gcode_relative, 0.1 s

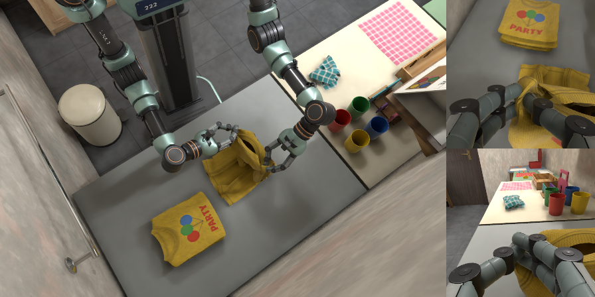R 439 29 164, -12 95 -28, 99 13 0, 0, tips 0 -4 145, 12 -1 146, -12 3 148. L 605 75 169, 17 -70 -69, -97 -23 0, 0, tips 0 10 147, 12 -7 147, -12 -6 148. Base. Camera 802 -203 1197, -29 16 -94, 45 89 1

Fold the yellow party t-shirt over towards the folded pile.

T1 G91 G1 X1.4 Y-7.0 Z-1.8 A-0.5 B0.0 C0.0 S0.0
T2 G91 G1 X0.8 Y-7.0 Z-2.3 A-0.9 B-0.2 C0.1 S0.0
